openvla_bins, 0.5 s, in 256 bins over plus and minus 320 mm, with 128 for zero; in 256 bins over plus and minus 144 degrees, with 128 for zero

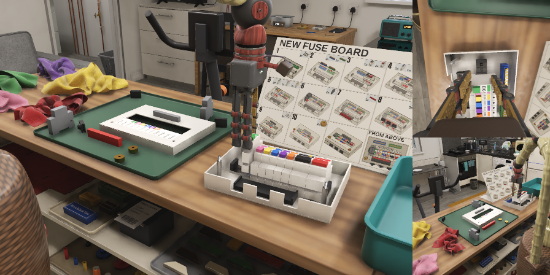R 94 -6 911, 1 91 42, 48 -37 80, 44. Base. Camera 480, 0 -91 -42

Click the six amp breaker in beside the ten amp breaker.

128 133 130 128 128 128 58 128 128 128
